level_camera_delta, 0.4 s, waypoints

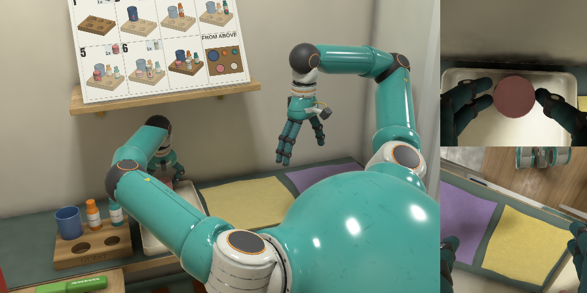R 183 479 1004, 0 100 0, -77 0 -64, 126, tips 0 -75 146, 12 74 147, -12 74 147. L -211 652 1177, -7 93 36, 97 -2 25, 49, tips 0 34 146, 12 -33 147, -12 -33 147. Base. Camera 703, -2 42 91, 100 6 0

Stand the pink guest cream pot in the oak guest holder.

L500500500500500500486t500494500i500509500m500506500
